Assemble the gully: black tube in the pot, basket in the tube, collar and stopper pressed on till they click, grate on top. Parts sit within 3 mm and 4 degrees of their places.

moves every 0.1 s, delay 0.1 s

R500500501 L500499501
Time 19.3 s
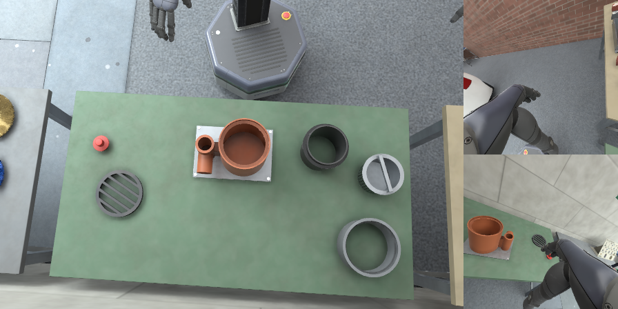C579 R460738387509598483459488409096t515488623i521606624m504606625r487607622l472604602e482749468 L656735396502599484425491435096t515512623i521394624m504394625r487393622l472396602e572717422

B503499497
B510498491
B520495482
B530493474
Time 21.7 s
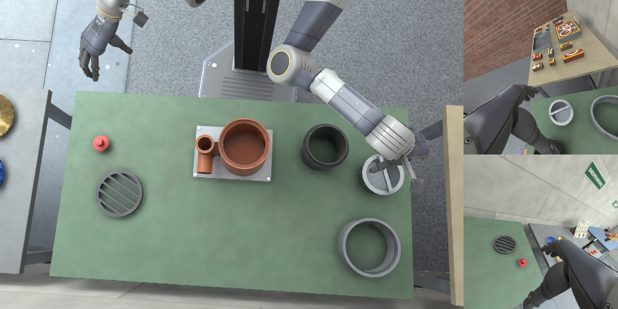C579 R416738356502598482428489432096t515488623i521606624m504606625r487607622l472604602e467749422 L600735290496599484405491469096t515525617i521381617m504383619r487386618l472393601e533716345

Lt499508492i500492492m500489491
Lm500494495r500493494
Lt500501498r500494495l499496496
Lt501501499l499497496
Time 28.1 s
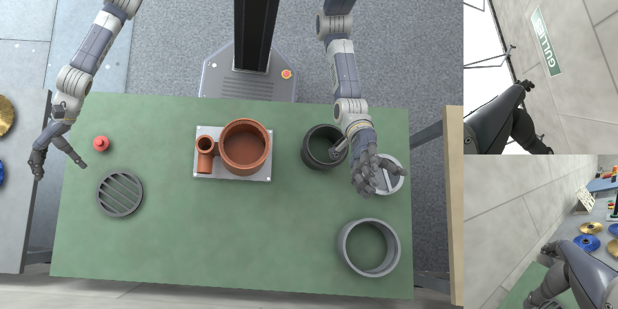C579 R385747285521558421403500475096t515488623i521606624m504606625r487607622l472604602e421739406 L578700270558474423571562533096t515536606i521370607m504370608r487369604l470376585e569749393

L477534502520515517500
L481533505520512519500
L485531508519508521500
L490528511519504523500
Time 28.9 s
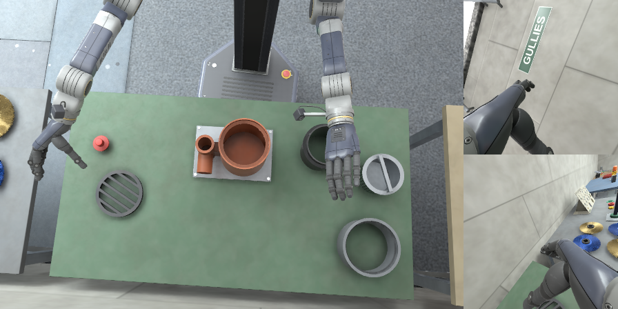C579 R385747285521558421403500475096t515488623i521606624m504606625r487607622l472604602e421739406 L564728276532548419534575558096t515536606i521370607m504370608r487369604l470376585e564750405

L504505515508490527500
L505503515509487532500
L500503514509488534500
L496507510509494526500e529500489
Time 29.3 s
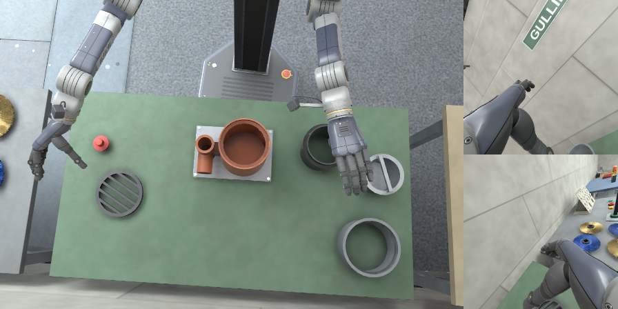C579 R385747285521558421403500475096t515488623i521606624m504606625r487607622l472604602e421739406 L565731282520569430493572569096t515536606i521370607m504370608r487369604l470376585e562750406

L491513507511500518500e542498486
L494519509512501513500e545495487
L494520512513501510500e542492489
L497521515514500508500e539490489
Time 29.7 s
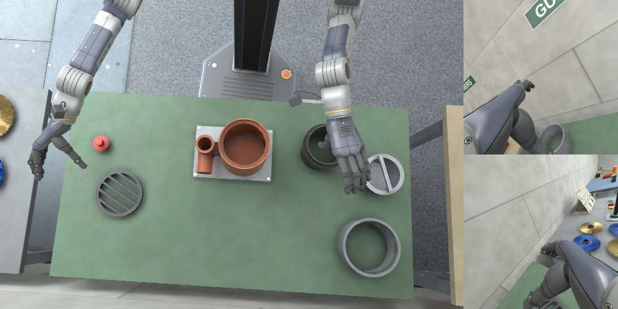C579 R385747285521558421403500475096t515488623i521606624m504606625r487607622l472604602e421739406 L561738286501582443475555580096t515536606i521370607m504370608r487369604l470376585e577749401

L498522517514499507500e536489490
L502523519514498505500e534488491
L505522520515498503500e531486492
L507521521514497502500e527486493
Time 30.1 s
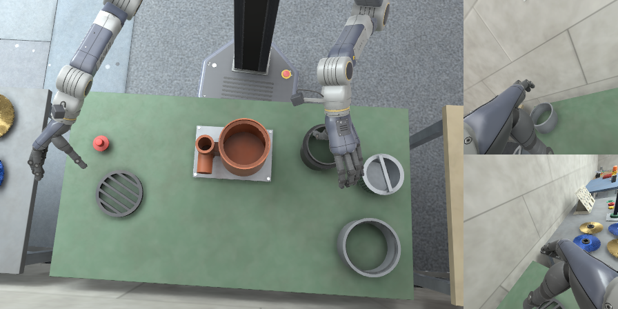C579 R385747285521558421403500475096t515488623i521606624m504606625r487607622l472604602e421739406 L560749294494592462469534589096t515536606i521370607m504370608r487369604l470376585e593744397

L509520521513496501500e525486494
L511518521512495500500e522487495
L511516521511495499500e519487496
L511514520510496499500e516488496
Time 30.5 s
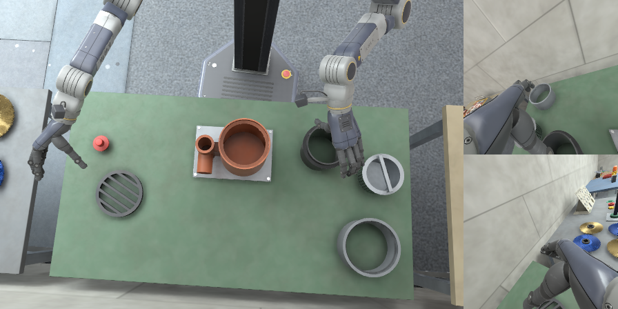C579 R385747285521558421403500475096t515488623i521606624m504606625r487607622l472604602e421739406 L564758303495598480462516591096t515536606i521370607m504370608r487369604l470376585e604738396

L510511518509496499500e514490496
L510509515508497499500e511491496
L509507513507497499500e509492497
L508506511505497498500e507494498
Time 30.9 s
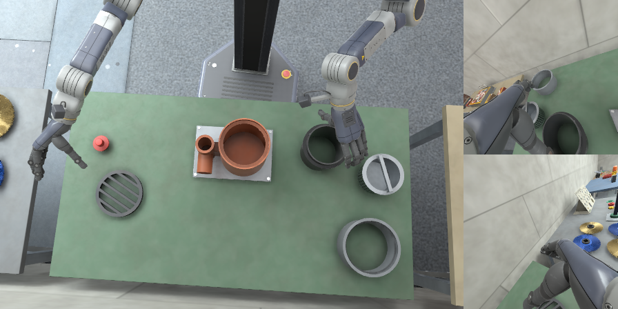C579 R385747285521558421403500475096t515488623i521606624m504606625r487607622l472604602e421739406 L569763311498600493457505590096t515536606i521370607m504370608r487369604l470376585e611733395

L505504508503498499500e505496498
L503502505502499499500
hold
hold
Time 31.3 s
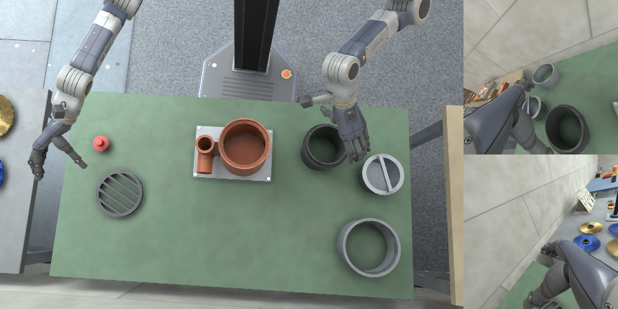C579 R385747285521558421403500475096t515488623i521606624m504606625r487607622l472604602e421739406 L571764314500600498455502589096t515536606i521370607m504370608r487369604l470376585e613731394

L501507501r500501501l500499499
L501516501t500499501i500501501m500501501
L500525501
L500531501500500501500i500501501
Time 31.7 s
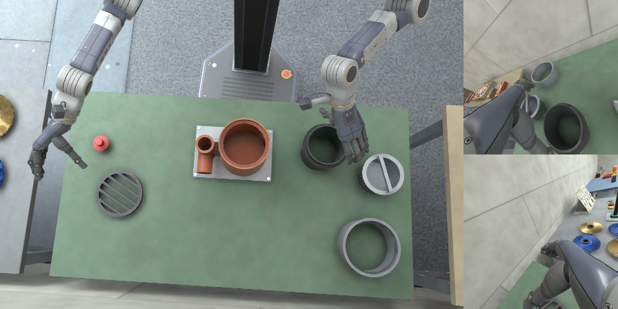C579 R385747285521558421403500475096t515488623i521606624m504606625r487607622l472604602e421739406 L571769314500600498455502589096t515536607i521370607m504370609r487370605l470376584e613732396

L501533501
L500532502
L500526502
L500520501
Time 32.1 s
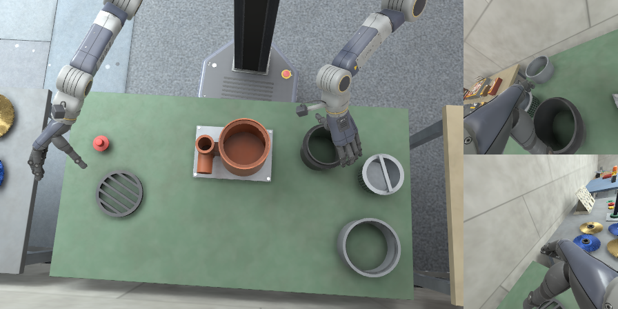C579 R385747285521558421403500475096t515488623i521606624m504606625r487607622l472604602e421739406 L571784314499600498455501589096t515536607i521371608m504371609r487370605l470375584e612733399

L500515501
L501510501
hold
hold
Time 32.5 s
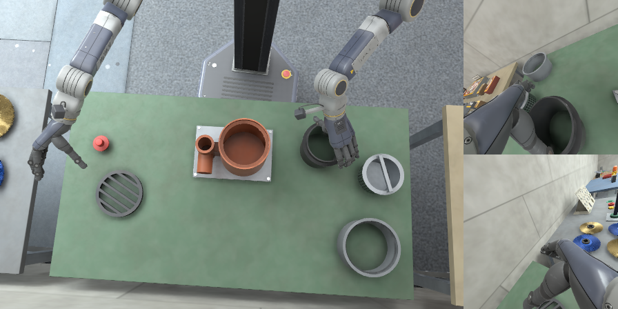C579 R385747285521558421403500475096t515488623i521606624m504606625r487607622l472604602e421739406 L571790314499600498455501589096t515536607i521371608m504371609r487370605l470375584e611733400

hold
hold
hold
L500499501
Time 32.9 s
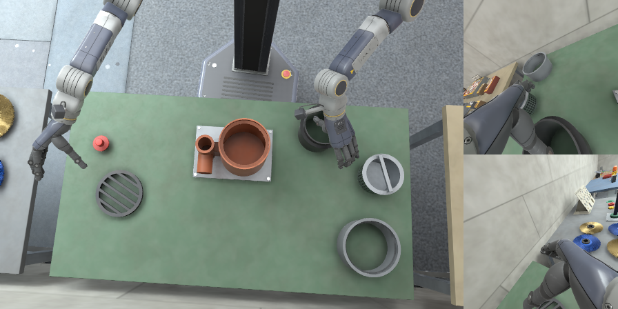C579 R385747285521558421403500475096t515488623i521606624m504606625r487607622l472604602e421739406 L571790314499600498455501589096t515536607i521371608m504371609r487370605l470375584e611733400

hold
hold
L500499503500503500500
L500499506500507500500e512489500
L500499509500511500500e522480497
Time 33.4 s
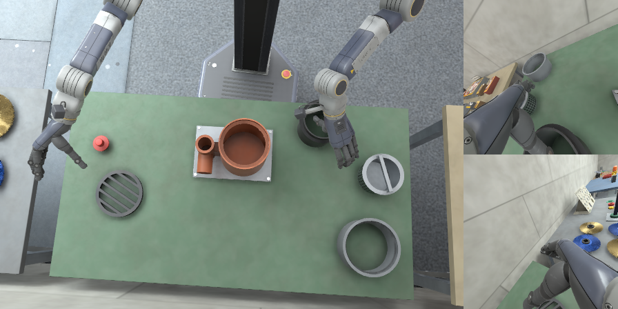C579 R385747285521558421403500475096t515488623i521606624m504606625r487607622l472604602e421739406 L571789315499600498456501590096t515536607i521371608m504371609r487370605l470375584e611733400

L500498511500513500500e527474494
L500498512500515500500e525473497
L500498513500517500500e521474501
L499498514500518500500e519475502
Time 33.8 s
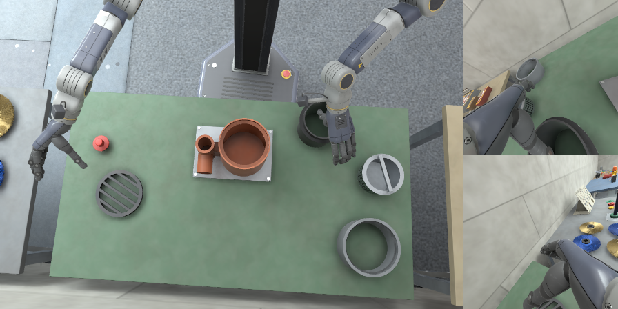C579 R385747285521558421403500475096t515488623i521606624m504606625r487607622l472604602e421739406 L570789319499600498475502597096t515536607i521371608m504371609r487370605l470375584e622723399

L499498514500517500500e517475501
L499498514500517501500
L500498513500517500500
L500498513500517500500
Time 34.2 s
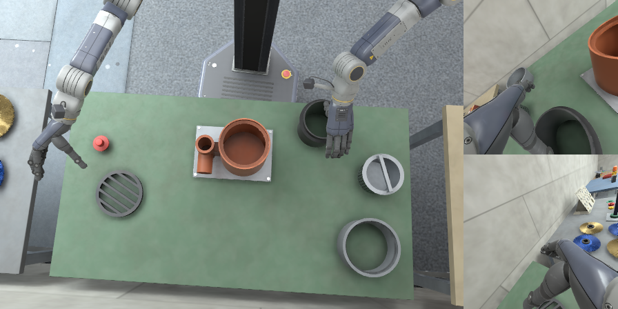C579 R385747285521558421403500475096t515488623i521606624m504606625r487607622l472604602e421739406 L570788325498600498502502600096t515536607i521371608m504371609r487370605l470375584e629711399

L499498513500518501500
L499498514500518500500
L499498514500517500500
L499498512500515500500
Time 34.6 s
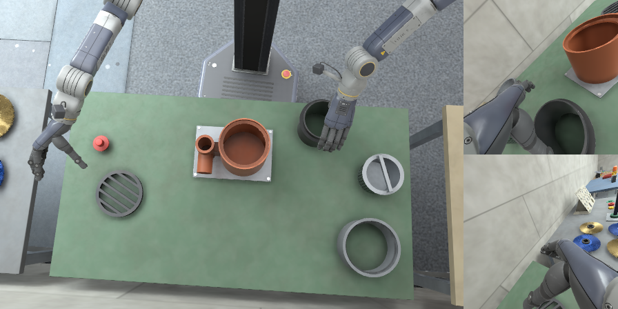C579 R385747285521558421403500475096t515488623i521606624m504606625r487607622l472604602e421739406 L570788330498600499529502596096t515536607i521371608m504371609r487370605l470375584e635700397

L500499510500513500500
L500502509500511500500
L500504508500509500500
L500504505500507500500
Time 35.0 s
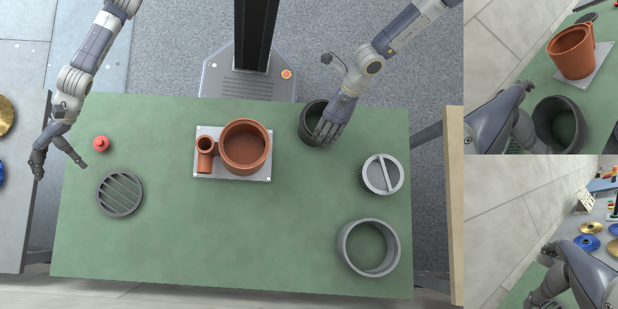C579 R385747285521558421403500475096t515488623i521606624m504606625r487607622l472604602e421739406 L569788335498600499548502588096t515536607i521371608m504371609r487370605l470375584e637692394

L500504504500504500500
hold
hold
hold
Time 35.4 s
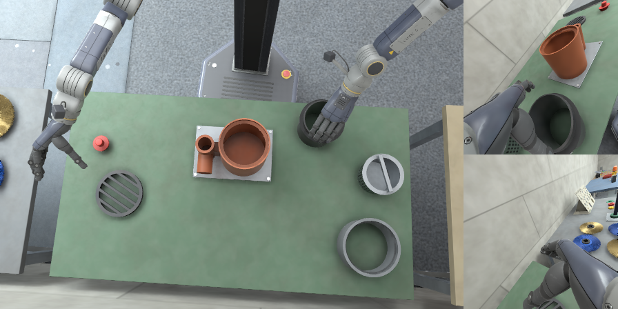C579 R385747285521558421403500475096t515488623i521606624m504606625r487607622l472604602e421739406 L569789336498600499554502584096t515536607i521371608m504371609r487370605l470375584e637691392

L500507500500501501500t500496504i500505504m500505504r500505504l501504505
L500515500
L501518501t500496504i500505504m500505504r500505504l501505505
L501516501t500497503i500504504m500505504r500504504l501505505
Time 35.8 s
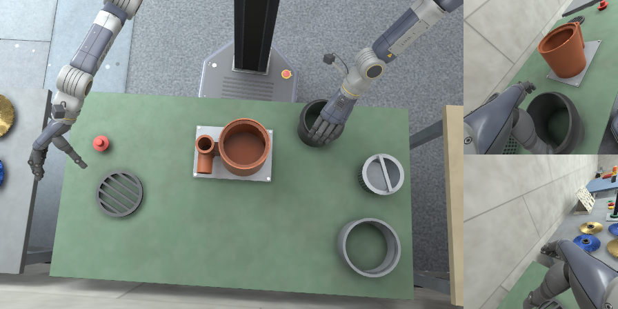C579 R385747285521558421403500475096t515488623i521606624m504606625r487607622l472604602e421739406 L569794336497600499555502584096t515532610i521375611m504375613r487375609l470379588e636693392

L500512501t500497503i500504504m500505504r500504504l501504504
L500508502t500497502i500505504m500505504r500505504
L500504501t500497501i500507504m500505503r500506504l501504504
L500501501t500497501i500502501m500505503r500506504l500504504
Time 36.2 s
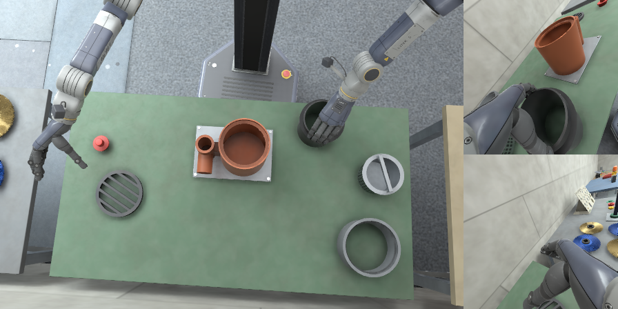C579 R385747285521558421403500475096t515488623i521606624m504606625r487607622l472604602e421739406 L569798336497600499555502584096t515528614i521380616m504381618r488380614l472384593e635698393

Lm500505503r500506504l500505504
Lt500496502i500504502m500501500l500504503
Lt500485507i500511505m500504501
Lt501473509i500517506m500508501
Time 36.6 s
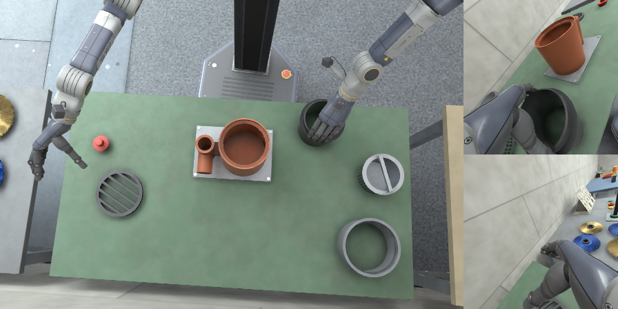C579 R385747285521558421403500475096t515488623i521606624m504606625r487607622l472604602e421739406 L569799336497600499555502584096t515524616i521382617m504383619r488387618l472390598e635699394

Lt501470509i499519507m500510502r500501500
Lt501470508i499521507m500512503r500503501l500501501
Lt500470507r500507502l500502502
Li499521507
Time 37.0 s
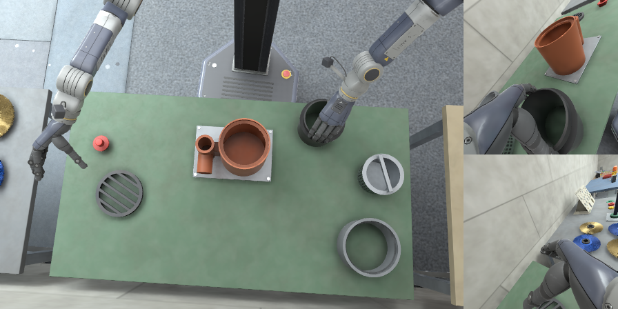C579 R385747285521558421403500475096t515488623i521606624m504606625r487607622l472604602e421739406 L570798336497600499555502584096t516522618i521383618m504384619r487388619l472390599e635699394

hold
hold
hold
L500499500t497471507m501512503r501505502
L500494501
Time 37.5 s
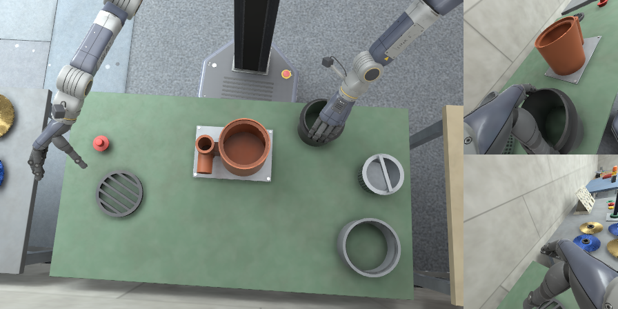C579 R385747286521558421403500475096t515488623i521606624m504606625r487607622l472604602e421739406 L570798336497600499555503584096t517521618i521383618m503385620r487389619l472392600e635699394

L499487501
L499483501
L500482501t497471507i499521507r501507502
L500487501
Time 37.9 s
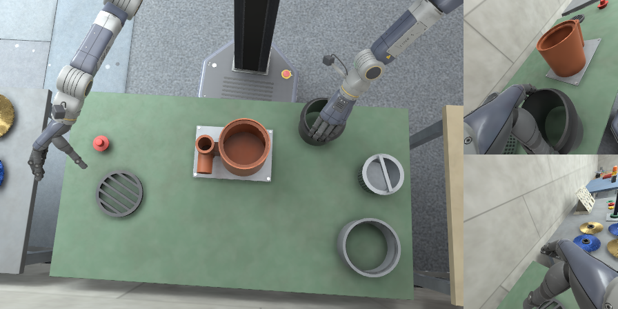C579 R385747285521558421403500475096t515488623i521606624m504606625r487607622l472604602e421739406 L569794336497600499555502584096t516521618i521384618m504385620r487388619l472392600e636695393

L499494501
hold
hold
Lt498472506
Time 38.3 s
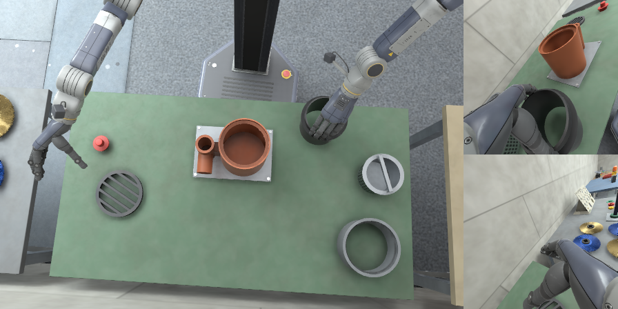C579 R385747285521558421403500475096t515488623i521606624m504606625r487607622l472604602e421739406 L569791336497600499555502584096t515522618i522384618m504385620r487389619l472392600e637692392

L498494500
L495485499
L489476496
L483467494501500501500
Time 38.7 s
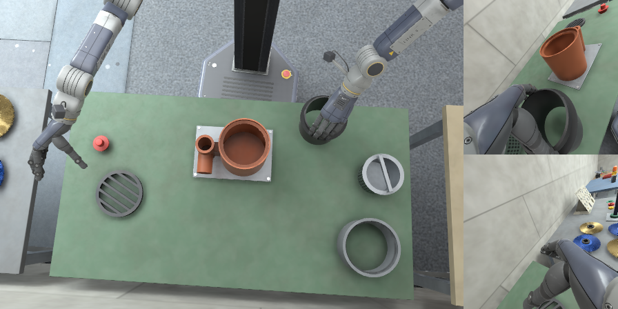C579 R385747285521558421403500475096t515488623i521606624m504606625r487607622l472604602e421739406 L568787335497600499555502584096t515521618i522383618m504385620r487389619l472392600e637690391

L478461493
L475458492500500501500t497474506i498522506m501512502
L473456491500500501500
L473455491501500501500
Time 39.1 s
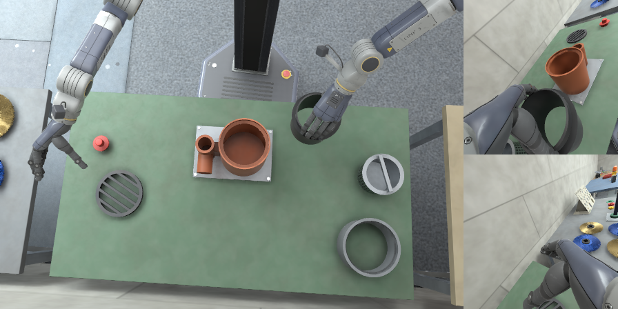C579 R385747285521558421403500475096t515488623i521606624m504606625r487607622l472604602e421739406 L558770331496600500555502584096t515521618i521384618m504385620r487389619l472392600e637680382

L471457490
L468461489500500502500
L462471487500500502500t497475506i498522507r502508502e479484461
L456483484501500502500e472499454
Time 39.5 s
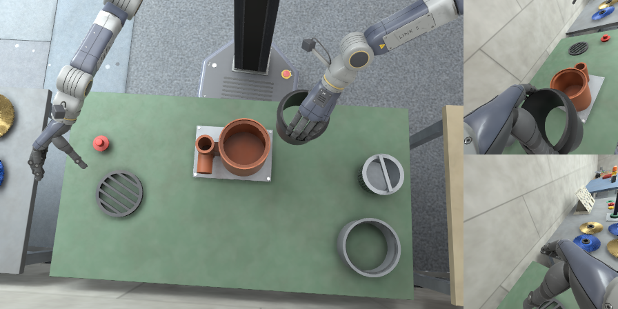C579 R385747285521558421403500475096t515488623i521606624m504606625r487607622l472604602e422739406 L544752326494600502554502584096t515521618i521384618m504385620r487389619l472392600e631667367

L453492482501500502500e468511454
L452497482501500502500e465515457
L454499484500500502500e464512462
L458500485500500502500e466511469
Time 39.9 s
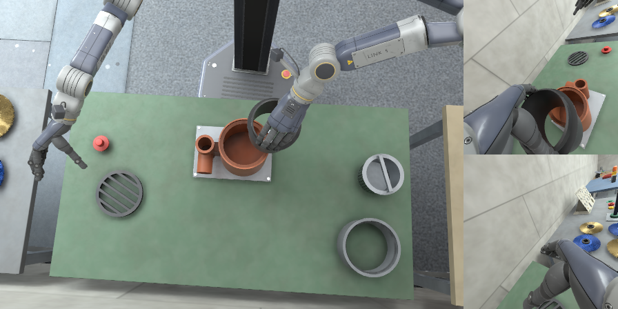C579 R385747285521558421403500475096t515488623i521606624m504606625r487607622l472604602e421739406 L523750318491600504554501584096t515521618i521384618m504385620r488389619l472392600e617670347

L466503488500500502500e470512477
L474507491500500502500e477512483
R501499502 L483510494
L491509497t497476506i498523507m502512502r501508503
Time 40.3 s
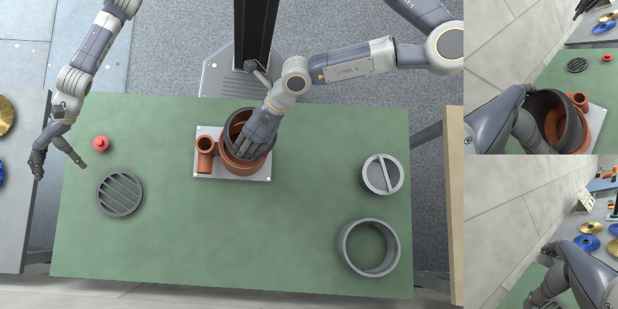C579 R385747285521558421403500475096t515488623i521606624m504606625r487607622l472604602e421739406 L508752313489599505554502584096t515521618i521384618m504385620r488389619l472392600e604675336

L497506499
hold
Lr501510503
hold
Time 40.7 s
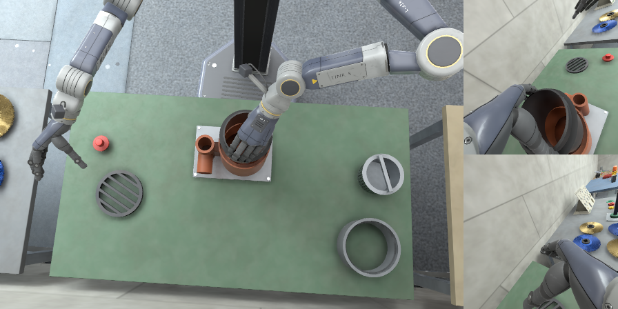C579 R385747286521558421403500475096t515488623i521606624m504606625r487607622l472604602e421739406 L506755312489599504554502584096t515522618i521384618m504385620r487389620l472392600e601678334

hold
L501502502
L502505502499500500500t496477506r502509503
L502506502
L501504501
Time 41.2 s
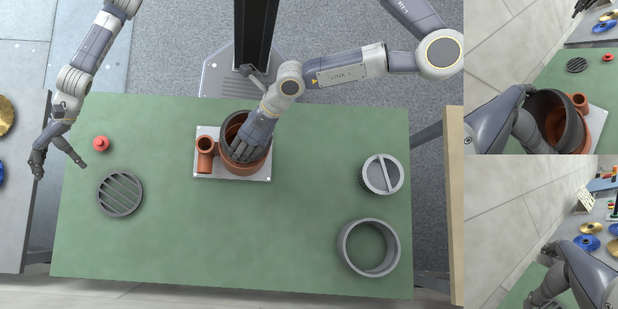C579 R385747286521558421403500475096t515488623i521606624m504606625r487607622l472604602e421739406 L507756312489599504554503584096t515522618i521384618m504385620r488389620l472392600e601680335

L502502500r501508502
L504500500
L504500500
L503500500
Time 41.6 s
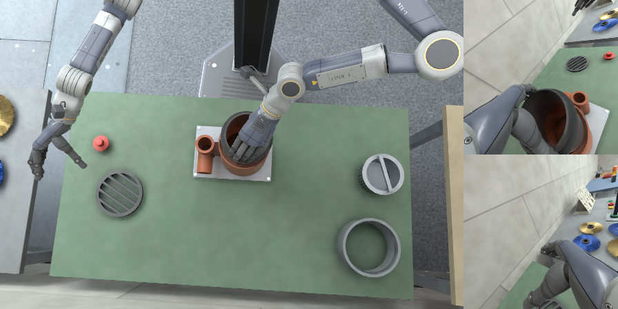C579 R385747286521558421403500475096t515488623i521606624m504606625r487607622l472604602e421739406 L507758312489599504554503584096t515522618i521384618m504385620r488389620l472392600e602681335

L500502501499500498500t497477506r502509503
L497504504498500497500
L495505505497500496500
L495504505497500496500m501512502r501507502
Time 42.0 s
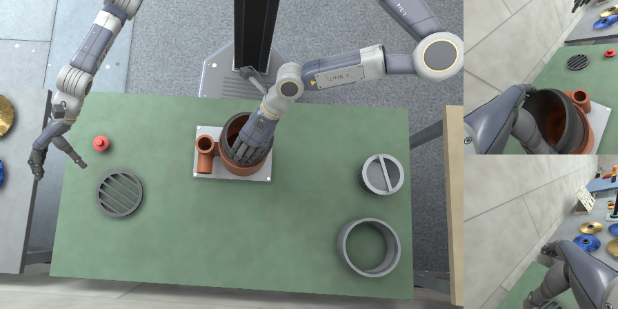C579 R385747286521558421403500475096t515488623i521606624m504606625r487607622l472604602e421739406 L507760312491600502554503584096t515522618i521384618m504385620r488389620l472392600e601682334

L497502504
hold
hold
L501498501
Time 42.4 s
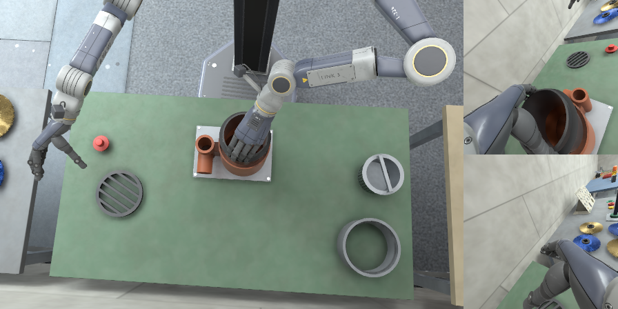C579 R385747286521558421403500475096t515488623i521606624m504606625r487607622l472604602e421739406 L506761313495600500554503584096t515522618i521384618m504385620r488389620l472392600e598684333

L500499501
L500506501500500499500e496501498
L500514501t498477506r502508502e495508499
L501523501e495516501
